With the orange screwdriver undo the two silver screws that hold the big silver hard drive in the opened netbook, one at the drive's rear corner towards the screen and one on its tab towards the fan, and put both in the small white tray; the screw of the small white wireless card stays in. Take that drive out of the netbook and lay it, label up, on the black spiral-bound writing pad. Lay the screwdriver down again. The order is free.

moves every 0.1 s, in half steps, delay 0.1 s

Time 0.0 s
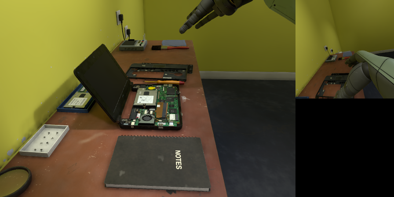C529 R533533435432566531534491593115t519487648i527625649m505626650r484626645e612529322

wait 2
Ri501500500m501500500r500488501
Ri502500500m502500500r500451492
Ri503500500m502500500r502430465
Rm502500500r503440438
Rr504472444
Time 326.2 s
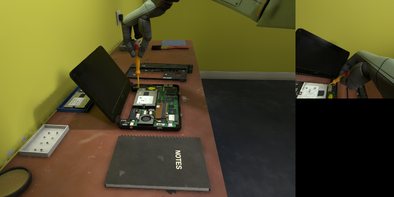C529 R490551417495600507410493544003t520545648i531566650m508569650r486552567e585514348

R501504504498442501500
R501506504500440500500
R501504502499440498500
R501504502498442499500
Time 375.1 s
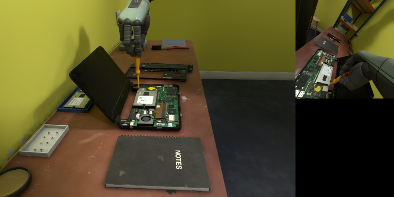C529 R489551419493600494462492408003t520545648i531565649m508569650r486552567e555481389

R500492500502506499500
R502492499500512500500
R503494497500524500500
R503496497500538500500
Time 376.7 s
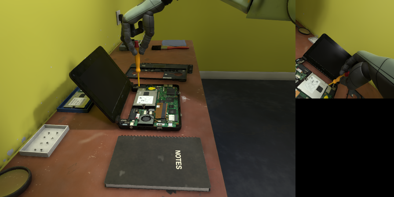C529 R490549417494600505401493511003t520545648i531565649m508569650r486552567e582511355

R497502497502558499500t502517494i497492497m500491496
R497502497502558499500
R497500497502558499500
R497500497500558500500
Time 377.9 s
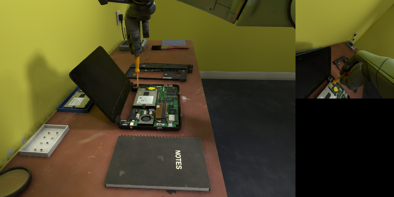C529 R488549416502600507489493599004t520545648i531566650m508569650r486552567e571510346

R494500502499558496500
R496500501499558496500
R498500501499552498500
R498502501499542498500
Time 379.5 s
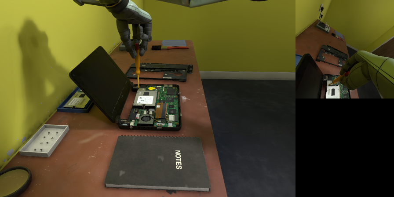C529 R488550416508600503555493583004t520545648i531566650m508569650r486552567e550497353

hold
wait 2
R500502500
R500504500
R500504500i498492497m499490495
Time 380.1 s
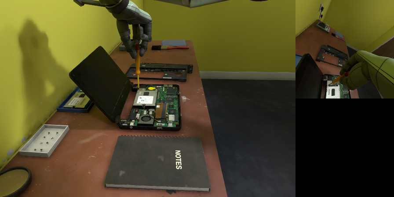C529 R488551416507600503555493583004t520545648i531566650m508569650r486552567e550497353

hold
hold
R502504499500488500500
R504504499500472500500m500489494
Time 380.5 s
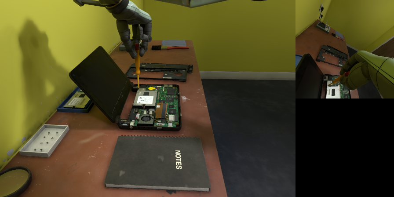C529 R488551416507600503554493584003t520545648i531566650m507569650r486552567e550497353

R503504497500456500500
R503504497500442500500m500490495
R506504498500436500500
R506504500500436500500
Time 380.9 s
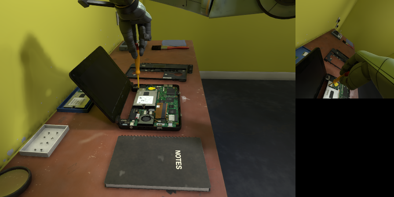C529 R488551416506600505521494598003t521545648i531566650m507568649r486552567e559504349

R504504501500438500500
R504504501500438500500
R504504501501436502500
R504504501501436502500
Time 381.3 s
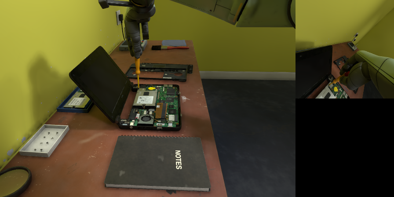C529 R489551416503600507474494596003t521545648i531566650m507568649r486552567e573511346

R504504501500438500500
R504504501500440500500
R505504503501442502500
R505504503501442502500t500516494
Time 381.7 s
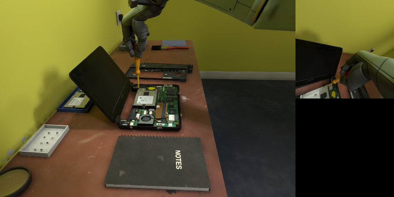C529 R489551417499600508434493574003t521545648i531566650m507568649r486552567e582513345

R505504503500442500500
R503504503500440500500
R501504504498438501500
R503504503498438501500
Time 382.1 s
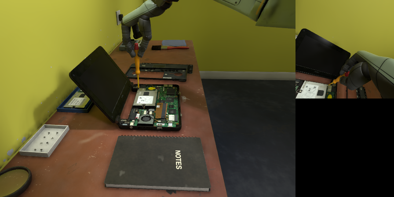C529 R489551417496600507408493538003t521545648i531566650m507568649r486552567e584513349

R503504503500438500500
R501504504500436500500
R501504504498436499500
R501504504498438499500
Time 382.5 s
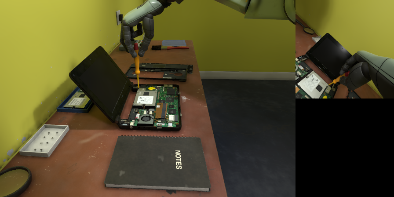C529 R489551417493600505401493492003t521545648i531566650m507568649r486552567e581510358

R499504502500436500500
R499504502500436500500
R501504502499436498500
R501504502499436498500
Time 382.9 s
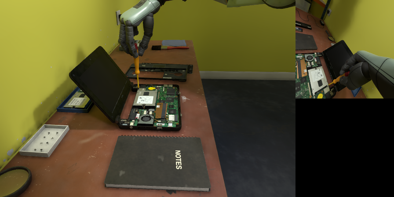C529 R489551418492600501415494447003t521545648i531566650m507568649r486552567e573503370

R499504502498438499500
R499502502498440499500
R498502501500446500500
R498502501500458500500
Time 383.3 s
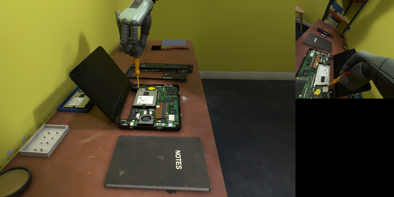C529 R489551418492600497448493415003t521545648i531566650m507568649r486552567e562491382

R500502500499474498500t499516494m500491496
R500502500499488498500
hold
hold
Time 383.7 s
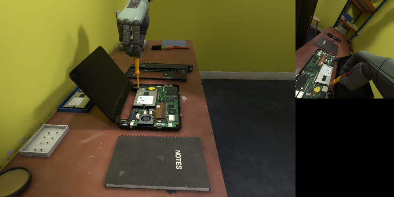C529 R489551418493600495463493407003t520545648i531566650m507568649r486552567e555482388

R500498500
R500492500
R500492500500506500500
R500492500500514500500
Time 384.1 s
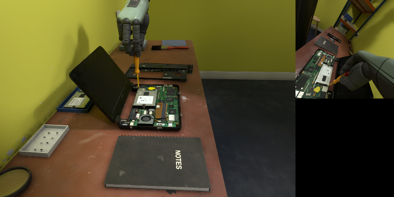C529 R488550418493600496462493408003t520545648i531566650m507569650r486552567e555482387

R504494499501526502500
R504496499501538502500
R503498497500550500500
R503500497500556500500
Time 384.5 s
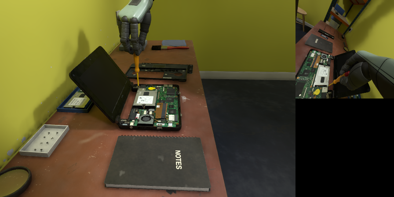C529 R489549418492600497442493419003t520545648i531566650m507569650r486552567e561490383

R503502497501558502500
R501500498501558502500
R501500498501560502500
R501500496500560500500
